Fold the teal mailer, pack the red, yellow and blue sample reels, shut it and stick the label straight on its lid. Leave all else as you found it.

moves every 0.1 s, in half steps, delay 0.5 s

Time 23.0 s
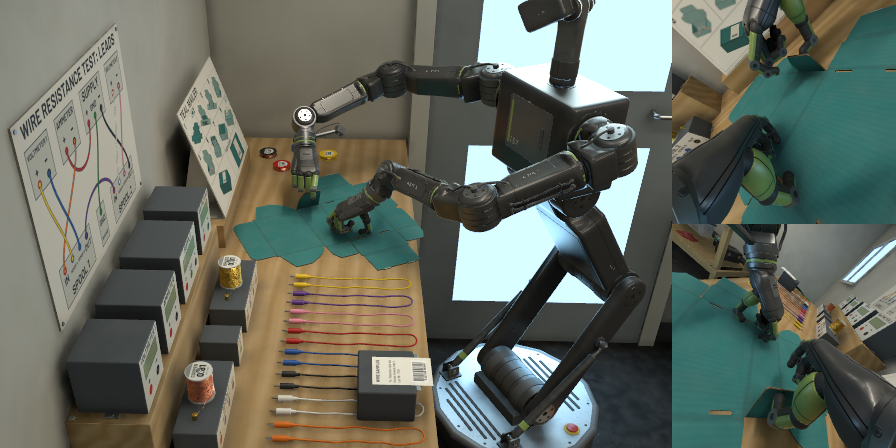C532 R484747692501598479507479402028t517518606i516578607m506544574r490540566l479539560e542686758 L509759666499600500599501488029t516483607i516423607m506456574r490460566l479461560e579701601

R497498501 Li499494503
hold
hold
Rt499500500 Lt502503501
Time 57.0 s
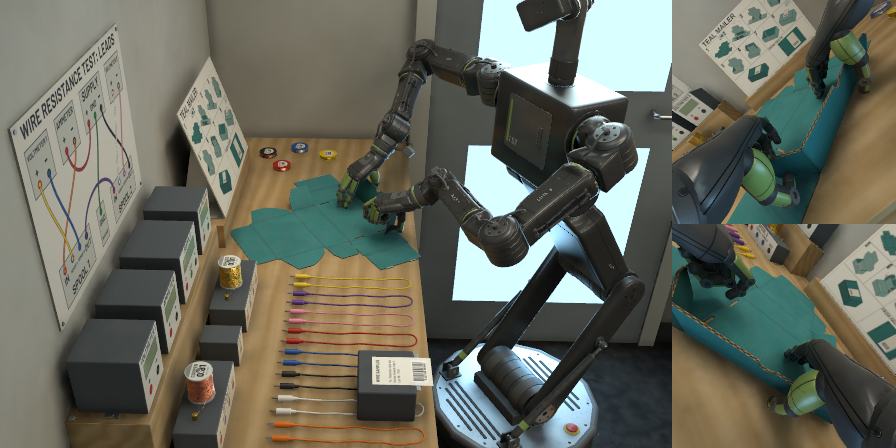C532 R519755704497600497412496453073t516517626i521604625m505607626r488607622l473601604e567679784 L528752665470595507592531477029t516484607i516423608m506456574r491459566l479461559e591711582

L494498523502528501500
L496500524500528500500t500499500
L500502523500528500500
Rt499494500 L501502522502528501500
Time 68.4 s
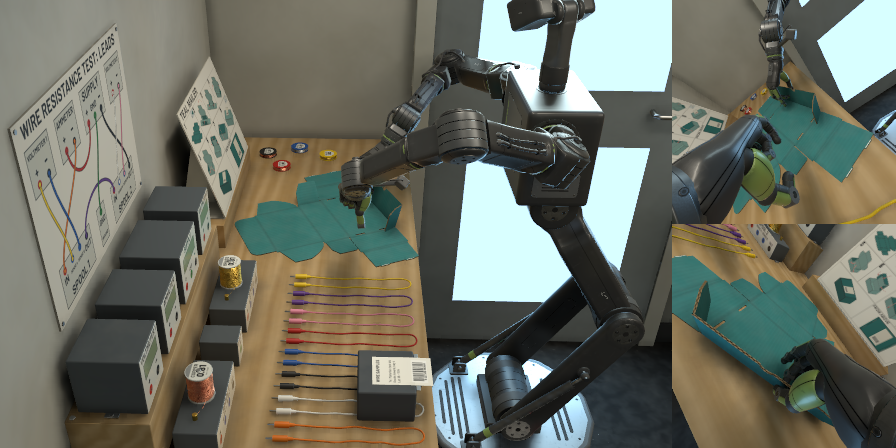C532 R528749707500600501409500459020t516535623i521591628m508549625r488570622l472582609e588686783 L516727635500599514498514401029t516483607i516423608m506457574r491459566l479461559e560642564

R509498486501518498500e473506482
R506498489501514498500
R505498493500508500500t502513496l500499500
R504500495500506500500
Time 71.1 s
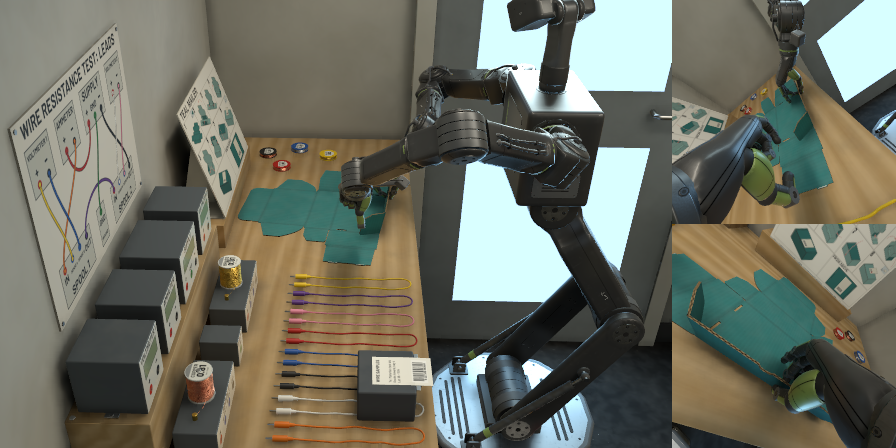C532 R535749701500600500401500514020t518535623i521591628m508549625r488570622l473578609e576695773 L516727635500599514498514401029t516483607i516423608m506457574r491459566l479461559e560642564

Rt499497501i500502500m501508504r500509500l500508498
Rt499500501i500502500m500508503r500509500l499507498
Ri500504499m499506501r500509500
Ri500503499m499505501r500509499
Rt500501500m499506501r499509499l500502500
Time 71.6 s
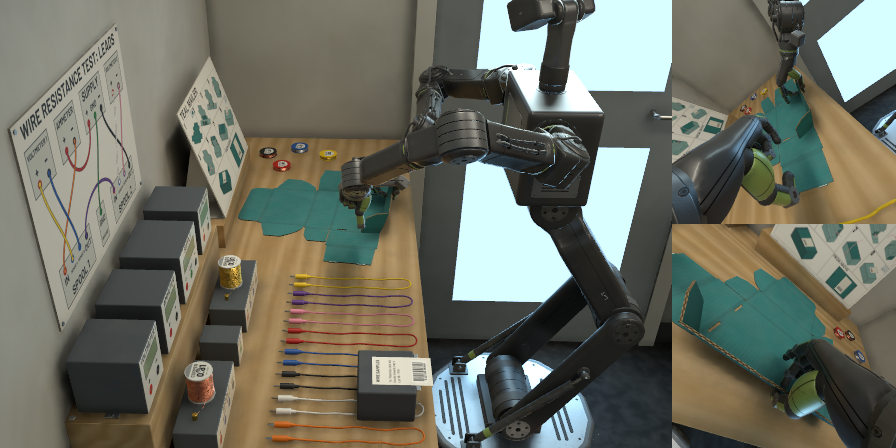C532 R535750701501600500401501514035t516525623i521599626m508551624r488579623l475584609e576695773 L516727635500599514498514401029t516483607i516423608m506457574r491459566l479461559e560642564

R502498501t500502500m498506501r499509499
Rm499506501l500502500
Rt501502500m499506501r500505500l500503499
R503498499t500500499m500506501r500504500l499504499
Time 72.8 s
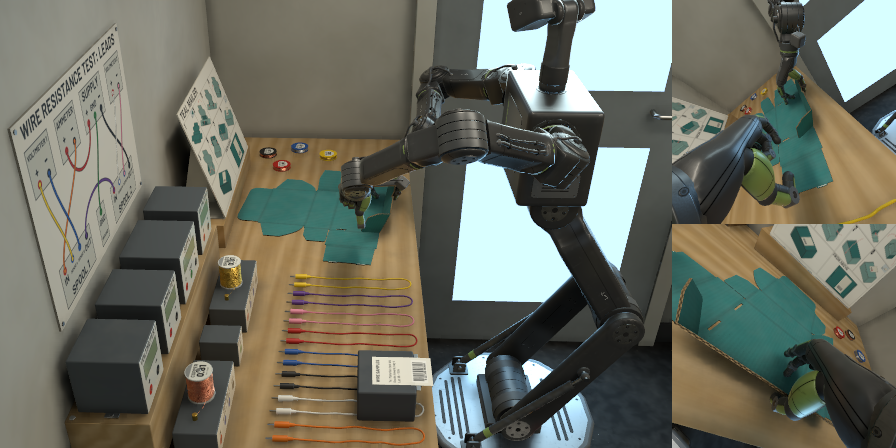C532 R535751702500600500401500514052t515523624i521606624m506573630r488606622l473600605e577695774 L516728635500599514498514401029t516483607i516423608m506457574r491459566l479461559e560642564

R503500499m500506500
R500512500m500506499l501499501
R500526500m500506499l499502499
R503526499m500506499
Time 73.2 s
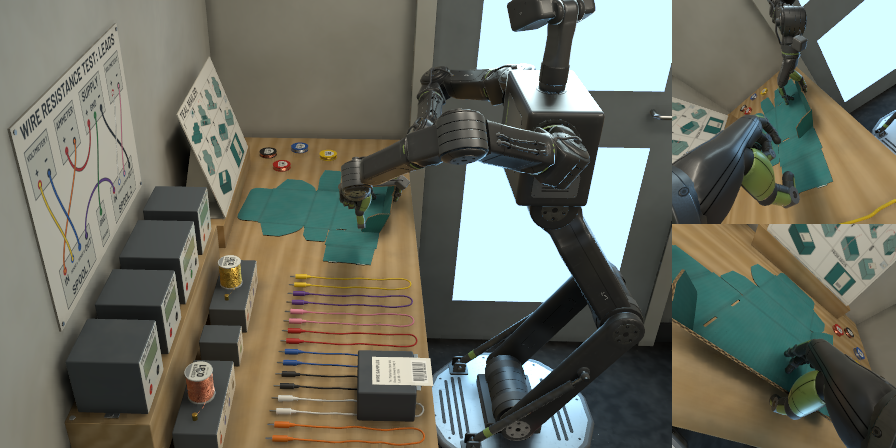C532 R535752703500600500401500516057t514521625i521606624m505581630r488607622l472603603e578696774 L516727635500599514498514401029t516483607i516423608m506457574r491459566l479461559e560642564

R504522499m500508500
R504522501499500496500m501509500
R504524501t501500499m501509500
Rm502509500
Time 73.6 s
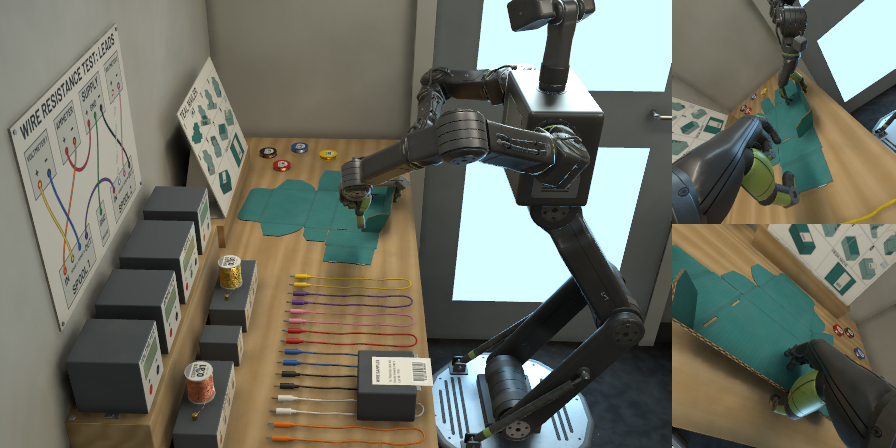C532 R535753703500600500401500516061t514521625i521606624m504588630r488607622l473602603e578696774 L516727635500599514498514401029t516483607i516423608m506457574r491459566l479461559e560642564

Rm502509500
Rm502509500
hold
Rm501509500 L497502501
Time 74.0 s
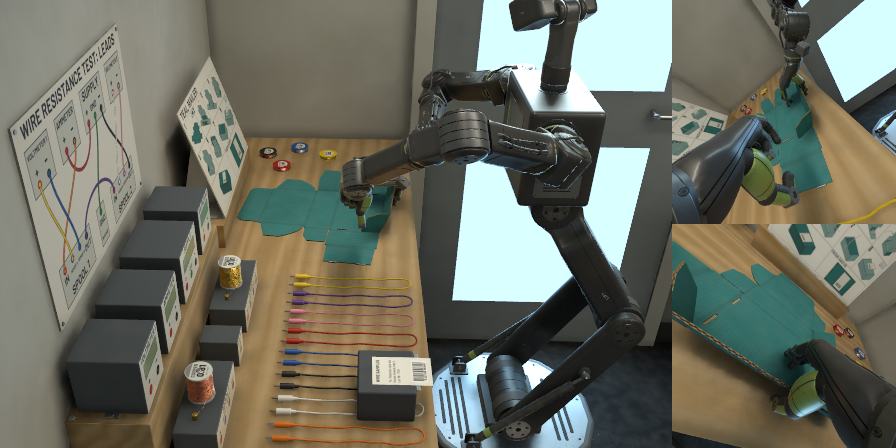C532 R534755703497600501401497516061t514521625i521606624m504589627r488607622l471604602e578698773 L517727634500599514498514401029t516483607i516423608m506457574r491459566l479461559e559642564

R503520499 L485522501500506500500e482532504
R502522501m501509500 L469548504500514500500e468566506
R502524501t500499501m500509500 L461562503500518500500e462584512
R502526501 L461564503500518500500e467584516
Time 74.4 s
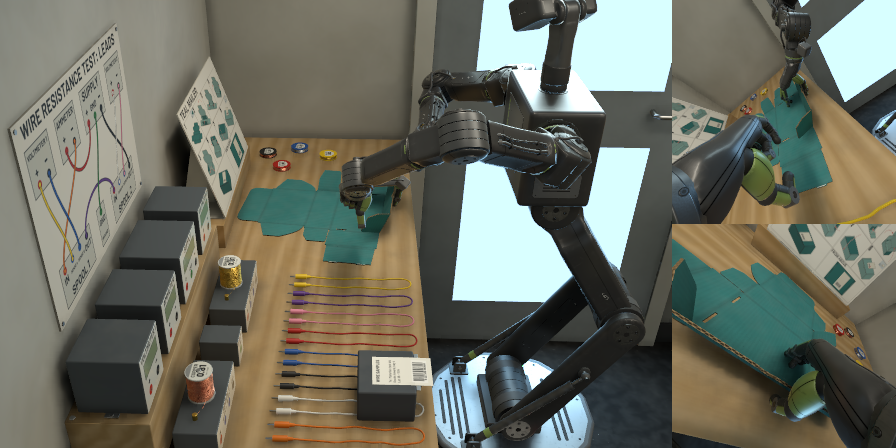C532 R534756703497600501401496516061t515521624i521606624m505590624r488607622l471604602e578698773 L516727635500599514498514401029t516483607i516423608m506457574r491459566l479461559e559642564

Rm500509500 L473568499497510501500e477576511
Rm499509500 L489574494494504500500e488566504
Ri500501500 L498574495494500500500e494564500
Rm499506500 L501568498e495554502
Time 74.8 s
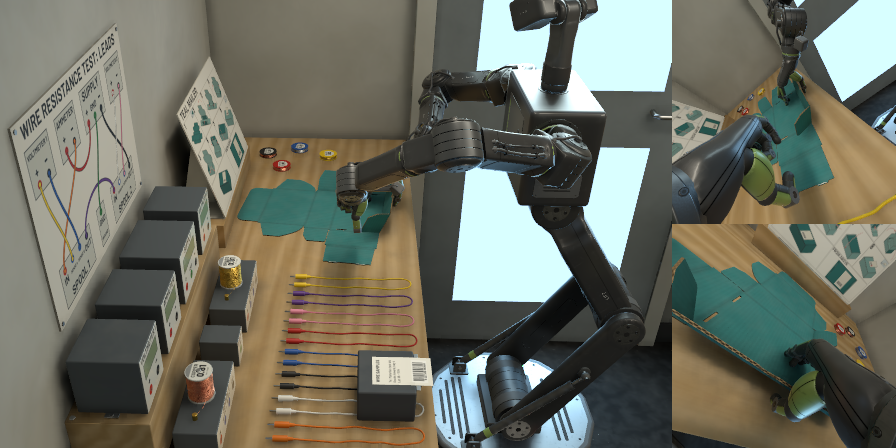C532 R535756703498600501401497516062t515522623i521606624m505592623r488607622l471604602e578698773 L513733635501599514493514401029t516483607i516423608m506457574r491459566l479461559e556649565

Rm500503501 L500542500499500502500e497530503
Ri501500500m500500502 Le499508502
Rt501500500m501498502 L499500502
Ri502502499m501496502
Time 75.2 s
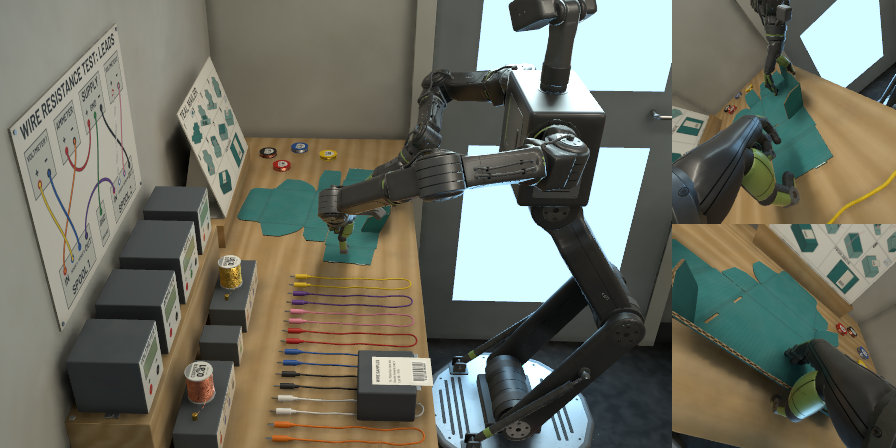C532 R534756703499600500401499516065t513522623i521606624m504597622r488607622l471604602e578698773 L508748634502599511484512402029t516483607i516423608m506457574r491459566l479461559e550666567

Ri502504498m501496502
Ri501504499
L499498502
R508528503i500504498m500497502 L497498503
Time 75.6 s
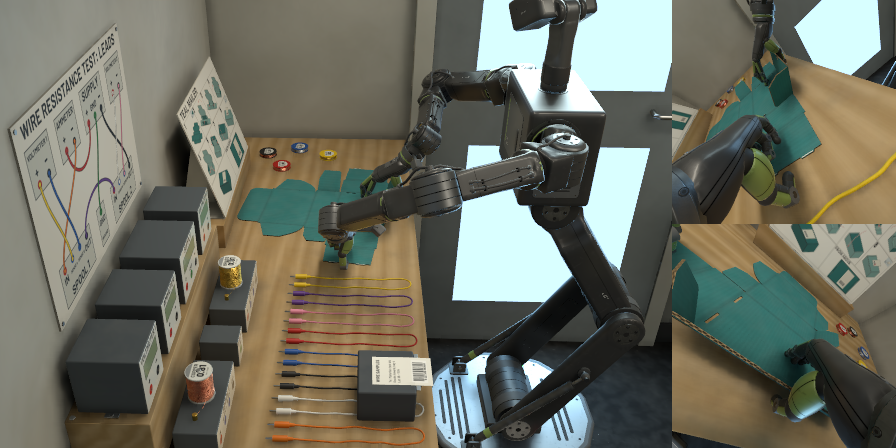C532 R534756703499600500401499515066t513521623i521605624m504599622r488607622l471604602e578698773 L507757634502599510484510402029t516483607i516423608m506457574r491459566l479461559e550673568

Ri499500500
Ri499497501
hold
Ri500498500
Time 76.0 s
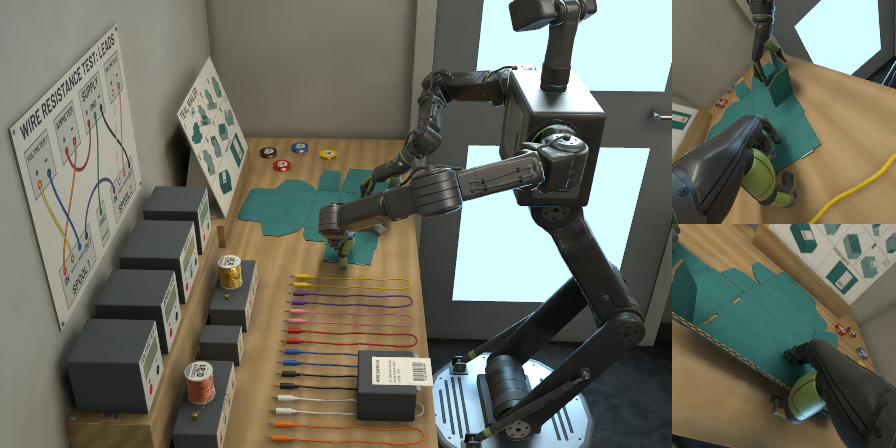C532 R534756703498600500401498516066t513520623i522605624m504597622r488607622l471604602e578698773 L508758634502599510484510402029t516483607i516423608m506457574r491459566l479461559e550673568

R508526503499500491500i500498500
R505524504497500484500i500497501
R505524504499500480500i500496501m500497502
R508526503t500501500i499496501m500496502
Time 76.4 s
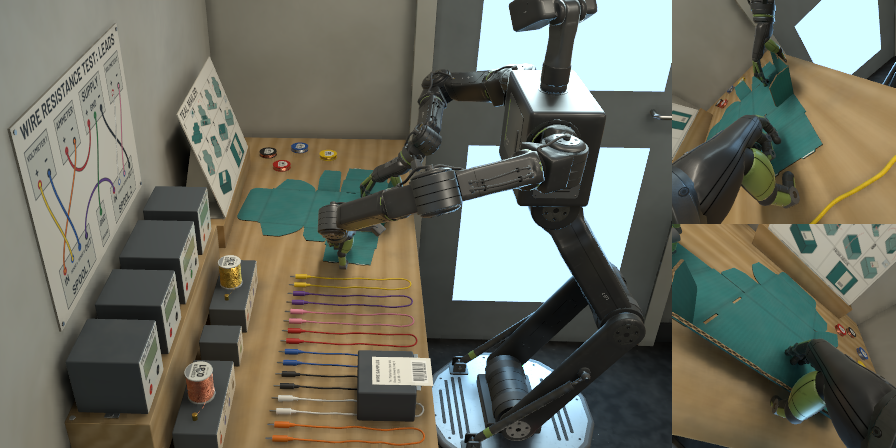C532 R534756703498600500401498516068t513520623i521607624m504597623r488607622l471604602e578698773 L507757634502599510484510402029t516483607i516423608m506457574r491459566l479461559e549673568

R509530503i499496501
R511532504m501498502
R511532504
Rt500501500m502498502 L499500502
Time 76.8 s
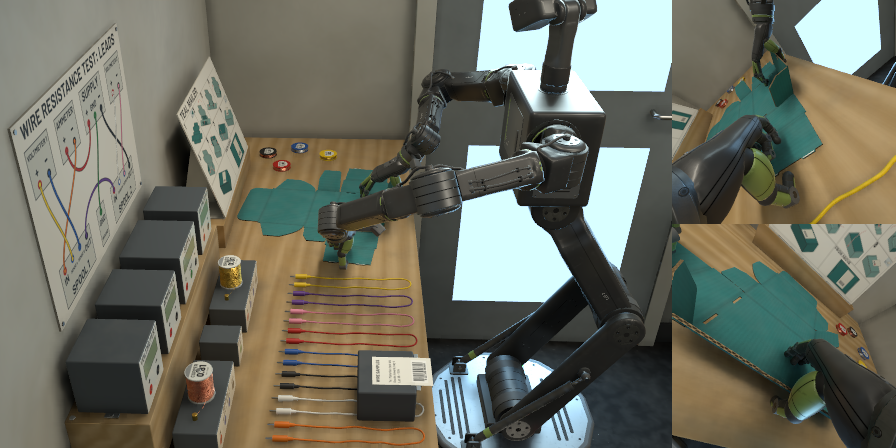C532 R533756703500600500401500516065t514520623i521604624m504596622r488607622l471604602e578698773 L507757634502599510484510402029t516483607i516423608m506457574r491459566l479461559e549674568

hold
hold
L499502502
L499506502
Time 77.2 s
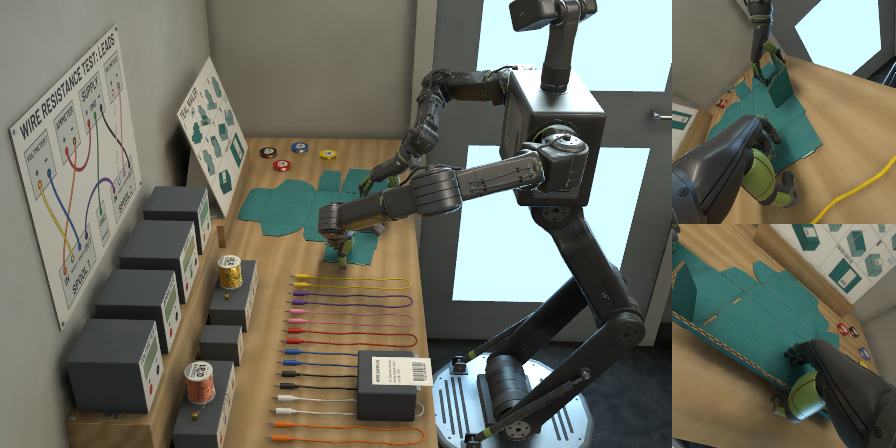C532 R533756703500600500401500515063t514521623i521603624m504595622r488607622l471604602e578698773 L507757634502599510484510402029t516483607i516423608m506457574r491459566l479461559e549673568

R510532501 L500508500
L500510500
L498510499
L497510501
L497510501
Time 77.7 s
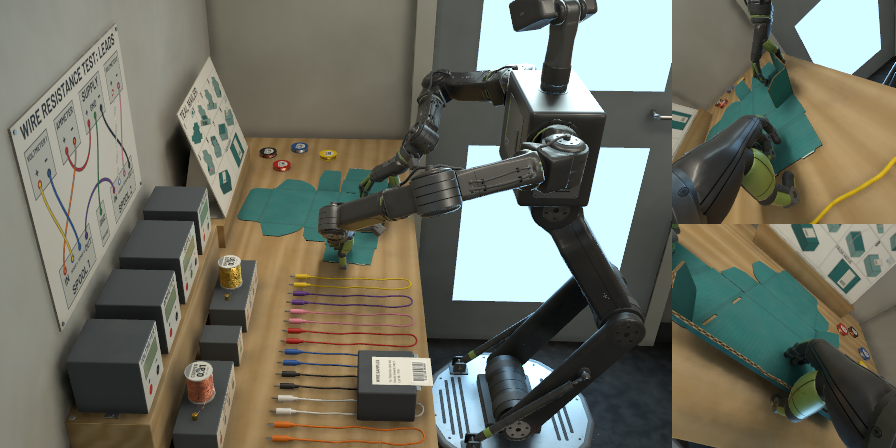C532 R533756703500600500401500516063t514522623i521603624m504595622r488607622l471604602e578698773 L507758634502599510484510402029t516483607i516423608m506457574r491459566l479461559e549674568

L500500500
hold
L497500501
hold
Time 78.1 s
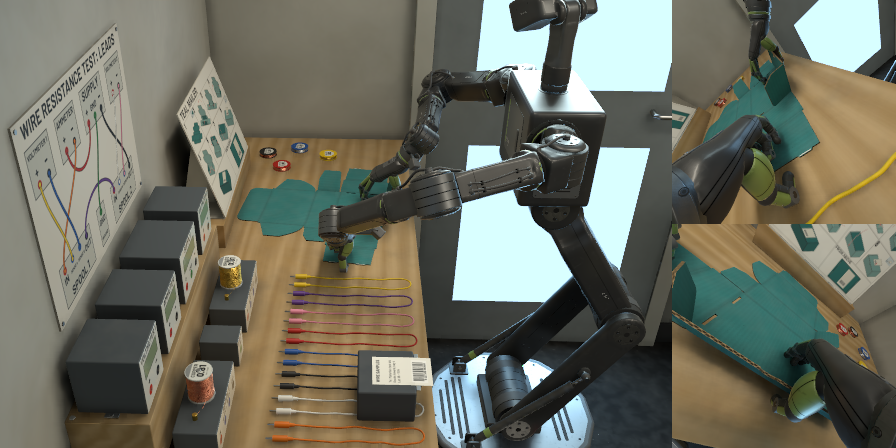C532 R533756703500600500401500516063t514522623i521603624m504595622r488607622l471604602e578698773 L507760634502599510484510402029t516483607i516423608m506457574r491459566l479461559e549675568

hold
hold
L499500502t500501500
L500500506
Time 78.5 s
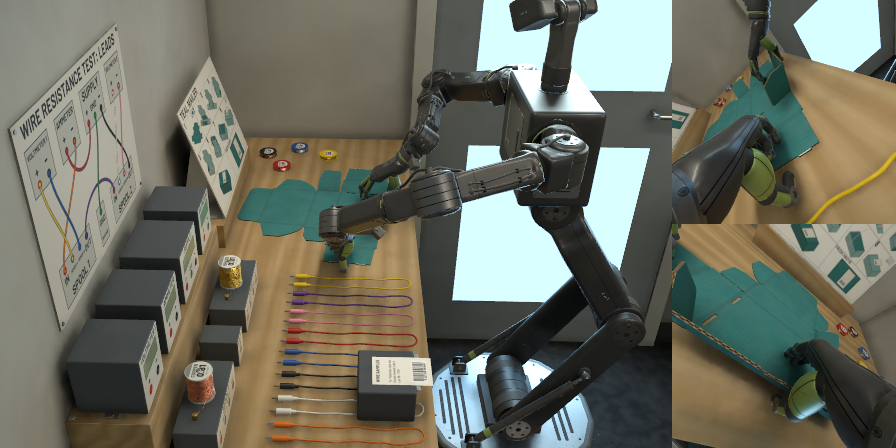C532 R533756703500600500401500516063t514522623i521603624m504595622r488607622l471604602e578698773 L507760634502599510484510402029t516483607i516423608m506457574r491459566l479461559e549675568

L500500511
L500500511
L500500511
L500500511
L500500513
L500500513
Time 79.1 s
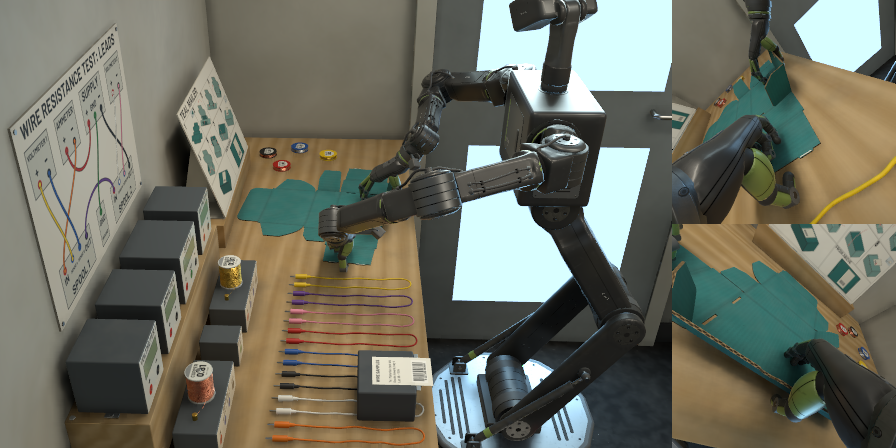C532 R533756703500600500401500516063t514522623i521603624m504595622r488607622l471604602e578698773 L507760635502599510484510402029t516484607i516423608m506457574r491459566l479461559e549675569

L500500511
L500500511
L502502513t500499500
L498502499
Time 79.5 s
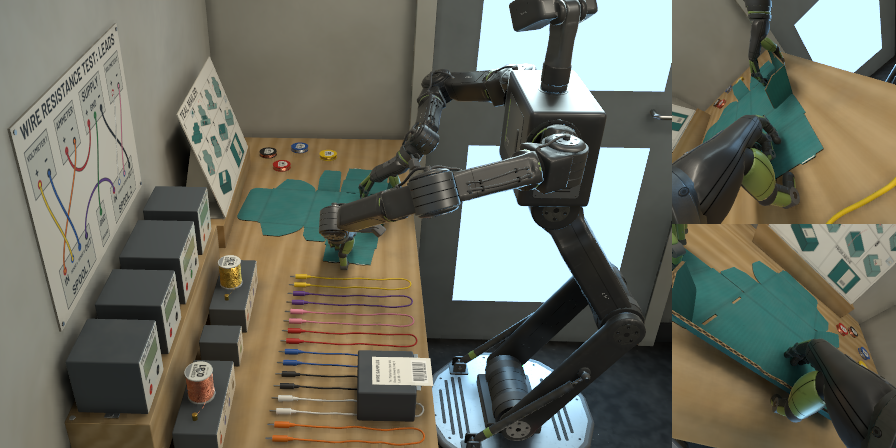C532 R533756703500600500401500516063t514522623i521603624m504595622r488607622l471604602e578698773 L508760637502599510484510402029t516484607i516423608m506457574r491459566l479461559e549675570

L499502497
Lt500498499
hold
hold
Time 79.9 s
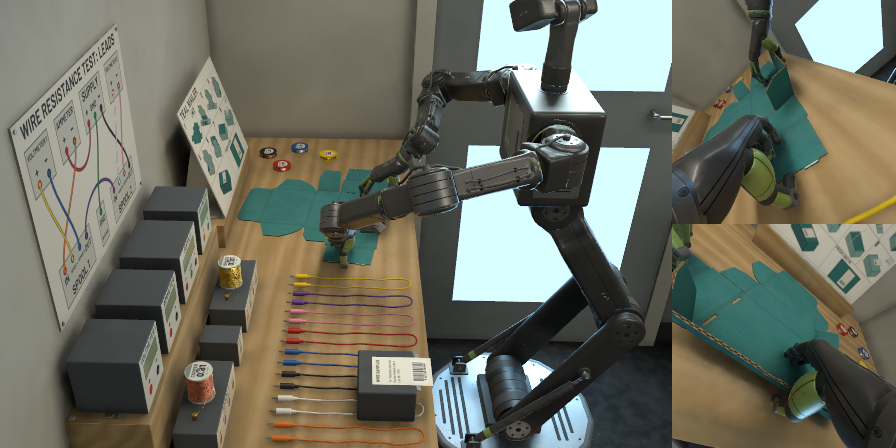C532 R533756703500600500401500516063t514522623i521603624m504595622r488607622l471604602e578698773 L508760639501599510484510402031t516485607i516423608m506457574r491459566l479461559e548675571

hold
L501500509
L503500514503498499500
L503496514
L503494514t499497499
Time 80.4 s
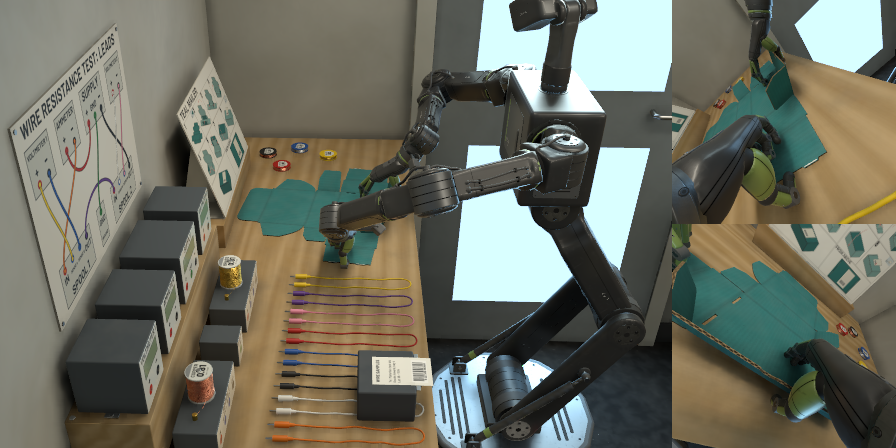C532 R533756703500600500401500516063t514522623i521603624m504595622r488607622l471604602e578698773 L508760638501599510484510402029t516484607i516423608m506457574r491459566l479461559e548675571

L503488514
L503482514t500496498
L503474516t500495498
L504470518t499494497
L504480518t499494497
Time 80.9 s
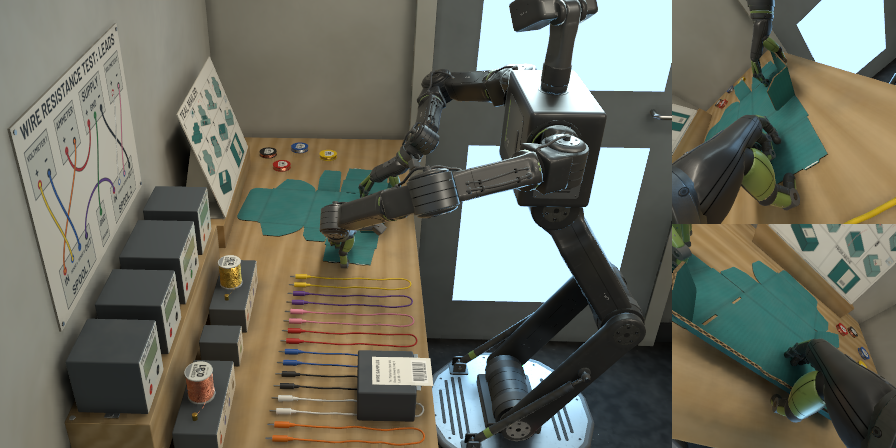C532 R533756703500600500401500516062t513522623i521603624m503595622r488607622l471604602e578698773 L508759639501599511485511402031t516485608i516423608m506457574r491459566l479461559e548675570

hold
L503498514t499494497
hold
Lt499494496
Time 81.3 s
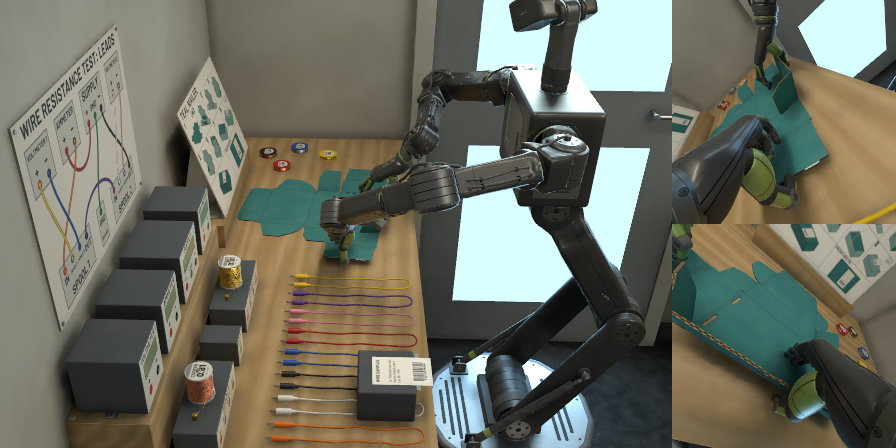C532 R533756702500600500401500516062t513522623i521603624m503595622r488607622l471604602e578698773 L508755640501599511485511402031t516486608i516423608m506457574r491459566l479461559e548673570

hold
L504494518
L506476525505502498500
L507460534510502497500
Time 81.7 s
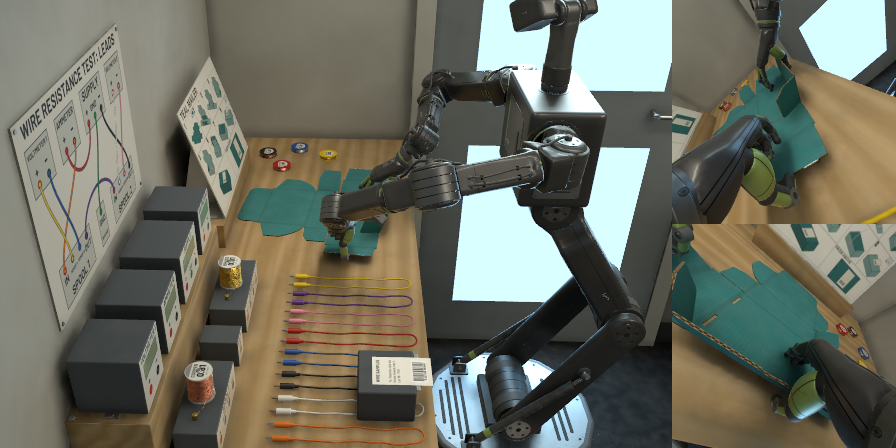C532 R533756703500600500401500516062t513522623i521603624m503595622r488607622l471604602e578698773 L508753640501599511485511402030t516484607i516423608m506457574r491459566l479461559e549671570

L507456539510502497500
L505462538510502497500t499498498
L505464534511500498500t499501500
R511532504 L504468531511500498500t500505502
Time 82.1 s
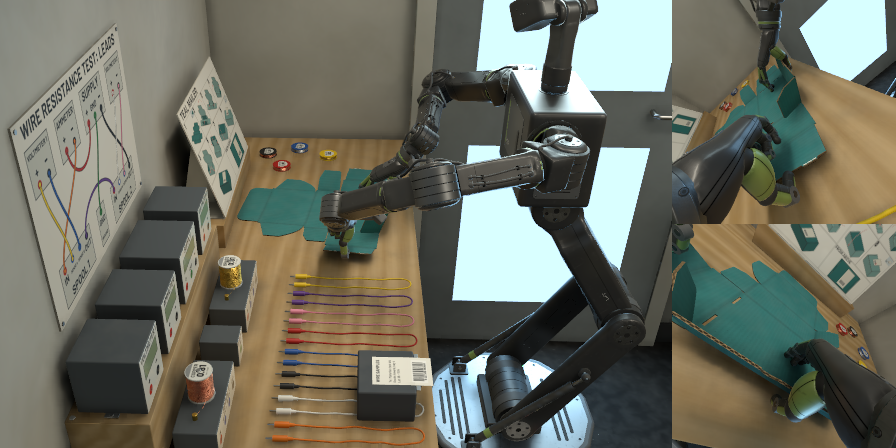C532 R533756702500600500401500516062t513522623i521603624m503595622r488607622l471604602e578698773 L508752640501599511486511402028t516483606i516423608m506457574r491459566l479461559e549670570

L503474533514500497500
L505480538518500496500
L505484540518500498500
L505486540518500498500
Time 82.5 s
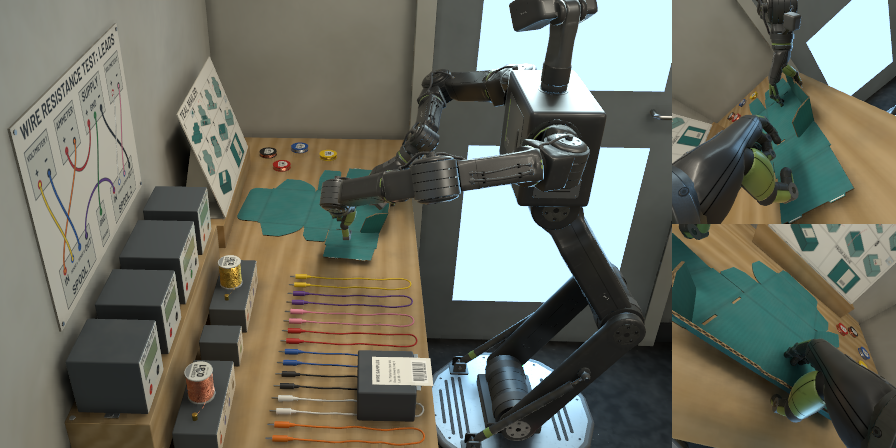C532 R533756703499600500401500516063t514522623i521603624m504595622r488607622l471604602e578698773 L509743648503598518484518403023t515478604i516423608m506457574r491459566l479461559e549667570

L505486538520500497500
L505486540523500495500
L504486542522498497500
L505488544518500498500
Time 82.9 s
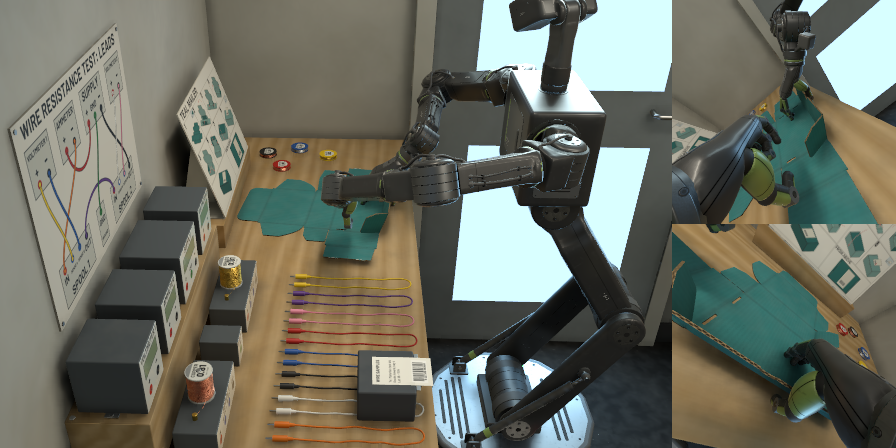C532 R533756703499600500401499516063t514522623i521603624m504595622r488607622l471604602e578698773 L511737655505595529485530406028t515483606i516423608m506457574r491459566l479461559e549669570

L507492547510500497500
L502492530
L497480486497500501500
L490472445493500502500
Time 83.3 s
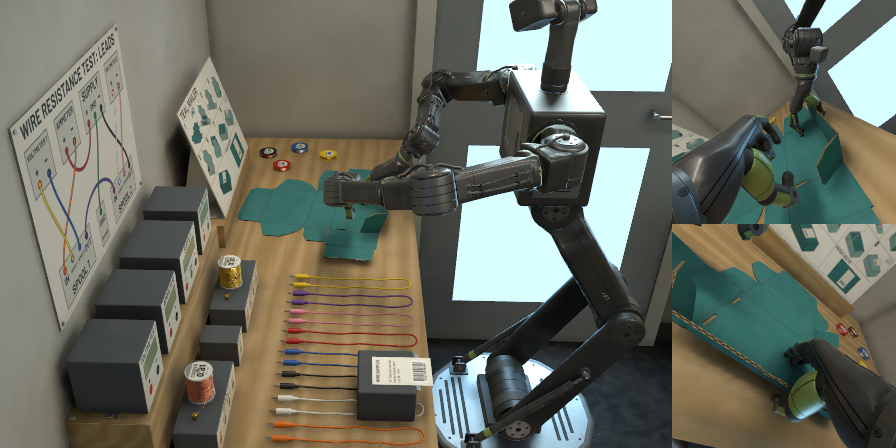C532 R533756703499600500401499516063t513522623i521603624m504595622r488607622l471604602e578698773 L512734664507590544486544411028t515483606i516423608m506457574r491459566l479461559e548675571

L488478421487500502500
L486486414482500502500
L484490416482500502500
L486494431485500501500
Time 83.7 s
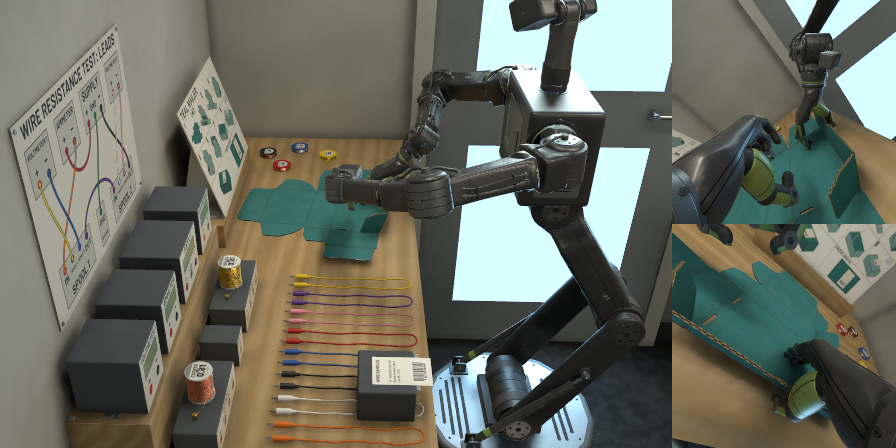C532 R533756703499600500401499516063t514522623i521603624m504595622r488607622l471604602e578698773 L513731672508587549487549414028t515483606i516423608m506457574r491459566l479461559e547678574

L491496465491500501500
L496498492
hold
hold
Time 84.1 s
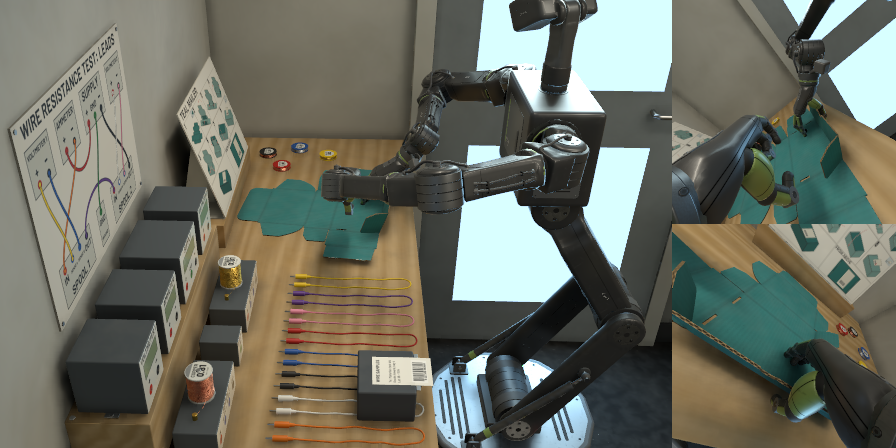C532 R533756703499600500401499516063t513522623i521603624m504595622r488607622l471604602e578698773 L511727657506591541486542410028t515483606i516423608m506457574r491459566l479461559e551670566

L499500502
L497502501498500499500
L469520508492490499500
L436544519483480500500
L418558528477474500500
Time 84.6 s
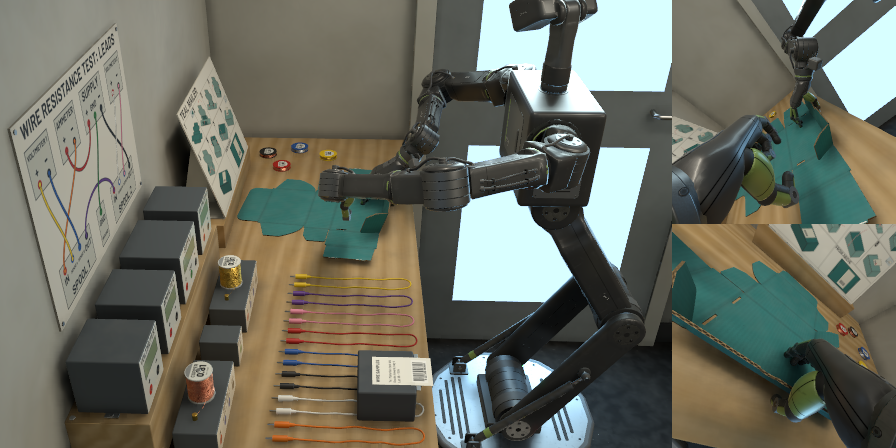C532 R533756703499600500401499516063t513522623i521603624m504595622r488607622l471604602e578698773 L509727647505594535486535407028t515483606i516423608m506457574r491459566l479461559e553667562

L416558527476472502500
L434554531482474502500
L462548535487480502500
L474548537489482500500
L478546537491482501500
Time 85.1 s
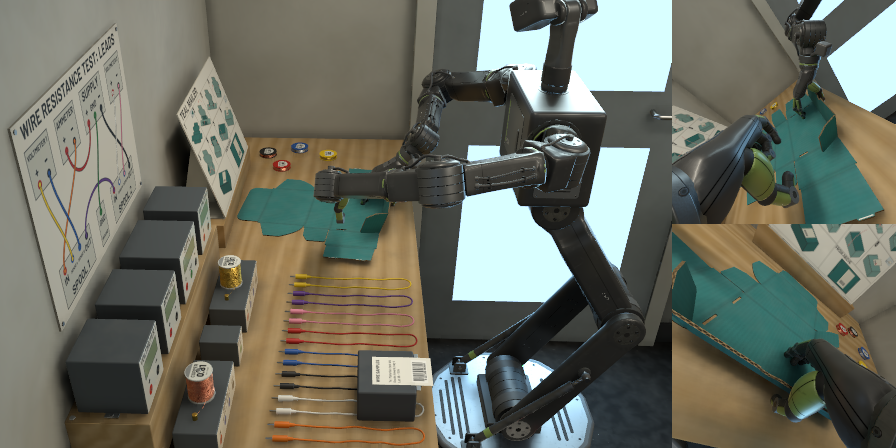C532 R533756703499600500401499516063t513522623i521604624m504595622r488607622l471604602e578698773 L503731649503596529493529405028t515483606i516423608m506457574r491459566l479461559e550668568

L487556525494486500500
L494562511
L499546502
L500518500
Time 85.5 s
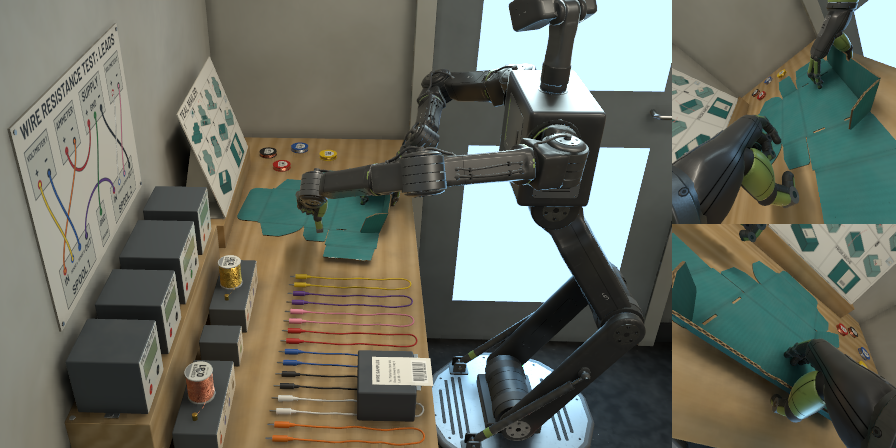C532 R533756703499600500401499516063t514522623i521603624m504595622r488607622l471604602e578698773 L489743655499599516510516402028t515483606i516423608m506457574r491459566l479461559e544671583

L498502499499500502500
hold
hold
L500504500
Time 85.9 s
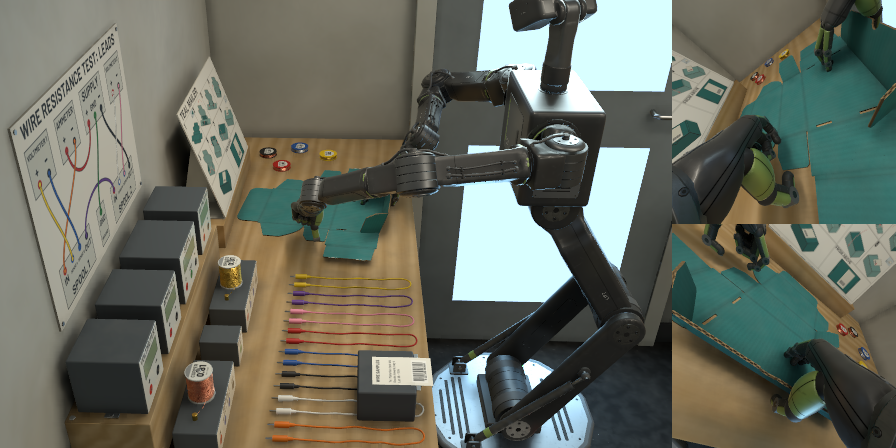C532 R533756703499600500401499516063t514522623i521603624m504595622r488607622l471604602e578698773 L486755660499599511520511403028t515483606i516423608m506457574r491459566l479461559e542678592

L501508498
L501510498
L498510499
L500510500
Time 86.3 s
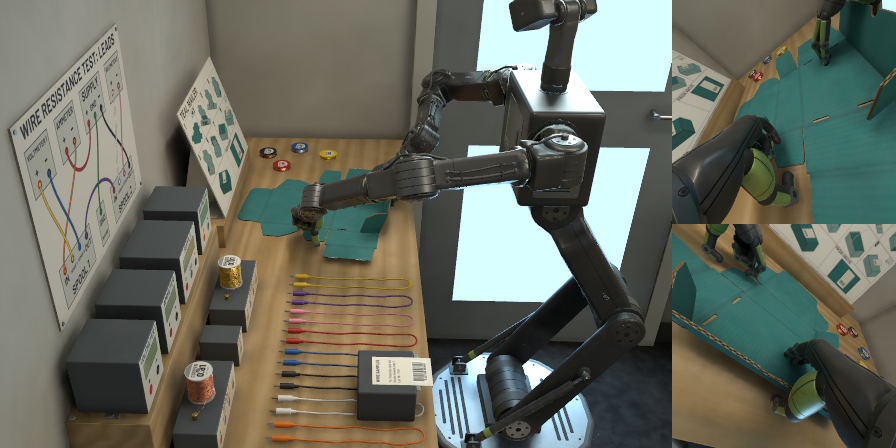C532 R533756703499600500401499516063t514522623i521603624m504595622r488607622l471604602e578698773 L486758660498599511519511403028t515483606i516423608m506457574r491459566l479461559e542679592

L502510501
L500500500
Lt501501501
hold
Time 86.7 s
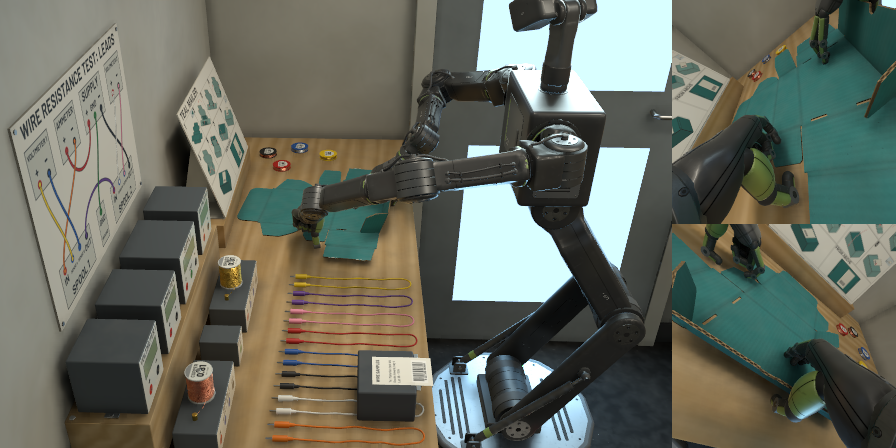C532 R533756703499600500401499516063t514522623i521603624m504595622r488607622l471604602e578698773 L486759660498599511519511403028t515483606i516423608m506457574r491459566l479461559e542680592

hold
hold
hold
L499500502t500501500
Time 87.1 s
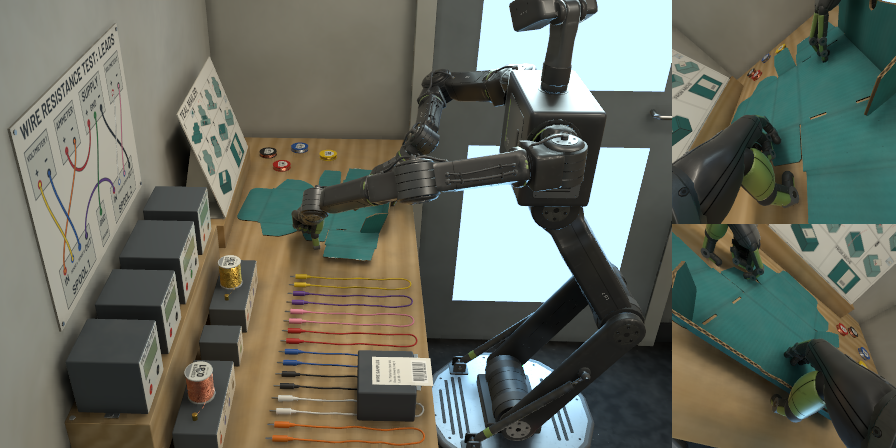C532 R533756703499600500401499516063t514522623i521603624m504595622r488607622l471604602e578698773 L486760660498599511520511403028t515483606i516423608m506457574r491459566l479461559e542681592

L501500504
L501502509
L502502511e502506501
L502502511e499512502
L501502509
L501502509t501499500
